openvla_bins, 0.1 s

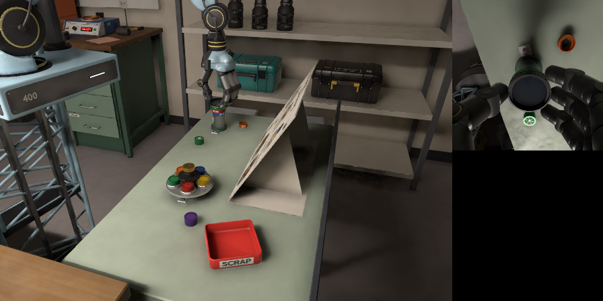R -29 -187 1225, 0 88 48, 84 26 -48, 54, tips 0 -37 176, 30 31 177, 0 40 178, -30 31 177. Camera 553, -1 -87 -49

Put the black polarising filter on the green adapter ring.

128 128 129 128 161 147 66 128 128 128 128 128 128 128 128 128 128 128 128
